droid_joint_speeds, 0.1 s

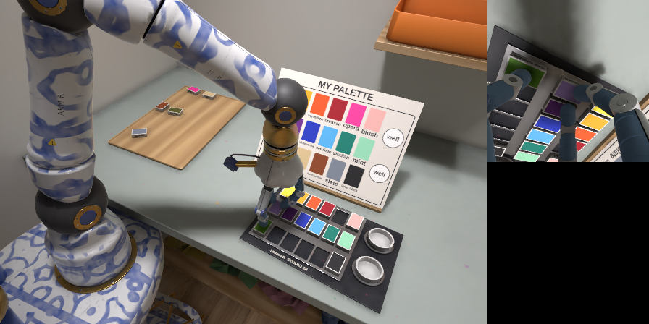R joints 21 8 -41 119 12 52 -58, 268 -315 39, 10 -3 -99, 98 -19 10, 40, tips 0 -53 147, 13 8 147, -13 8 147. Torso joints 372. Base. Camera -199 -407 540, 72 26 -64, 37 -93 4

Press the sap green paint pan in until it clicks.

[0.02, 0.06, 0.02, 0.05, 0.07, -0.09, -0.05, 0.72, 0.000, 0.000, 0.000, 0.000, 0.000, 0.000, 0.000, 0.000, 0.000, -0.001, 0.000, 0.000, 0.00]
